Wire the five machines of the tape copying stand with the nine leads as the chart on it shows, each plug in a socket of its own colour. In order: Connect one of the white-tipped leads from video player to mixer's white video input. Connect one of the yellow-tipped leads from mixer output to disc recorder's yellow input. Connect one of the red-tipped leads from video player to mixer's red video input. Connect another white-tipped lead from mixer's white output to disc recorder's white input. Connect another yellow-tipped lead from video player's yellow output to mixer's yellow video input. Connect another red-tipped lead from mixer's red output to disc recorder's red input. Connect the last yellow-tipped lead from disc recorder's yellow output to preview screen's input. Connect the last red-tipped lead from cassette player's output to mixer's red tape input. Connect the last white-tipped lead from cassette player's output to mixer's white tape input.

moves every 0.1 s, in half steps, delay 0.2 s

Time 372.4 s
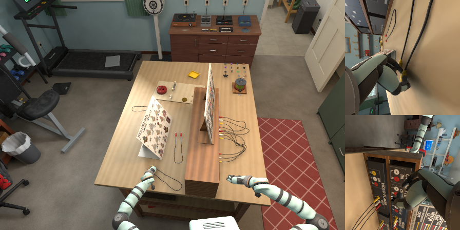C549 R574797381499571570400500499010t515524591i514556592m505537562e654776308 L438849421454582535440500420003t515472590i515452591m506462553e411798323

L501422496506512506500i500504498
L503418494507516510500
L504416490510520513500
L504416487514524514500
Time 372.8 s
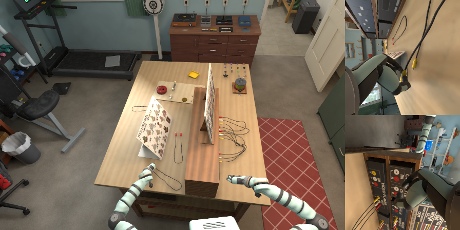C549 R574797381499571570400500499010t515524591i514556592m505537562e654776308 L439834420454579541434500425003t515472590i515452591m506462553e408790322

L506416486517526514500t500495498i501505498
L506418486517526514500t500494498i501506497
L506418486518526513500t500493497
L506418486521526513500t501492497i502507496
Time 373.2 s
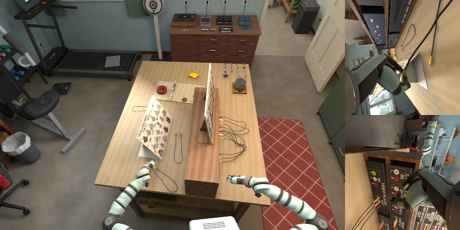C549 R574797381499571570400500499010t515524591i514556592m505537562e654776308 L440815418455568557421500438003t515472590i515452592m506462553e404782317

L503418486521524513500t501491496i502508495
L503416486524520513500t501492497i501508496
L504414487527516513500t501494497i500507496
L503412489530514513500t501495498i501506497
